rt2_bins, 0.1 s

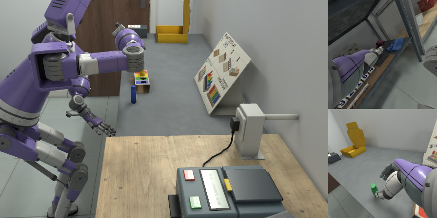R 492 237 973, -6 64 -77, 100 9 0, 44, tips 15 17 125, 23 76 125, 7 76 125, -10 40 66. L 245 53 554, 15 -15 -98, -71 67 -22, 29, tips 56 -104 74, 27 -143 97, 4 -153 102, -18 -145 98. Base. Camera 127 -1516 1566, 26 84 -47, 96 -28 3

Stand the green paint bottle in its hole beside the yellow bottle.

0 129 134 122 128 128 128 154 128 130 128 128 127 128 128 128 128 128 128 128 128 128 128 128 128 128 177 128 128 128 128 128 128 128 128 128 128 128 128 128 128 128
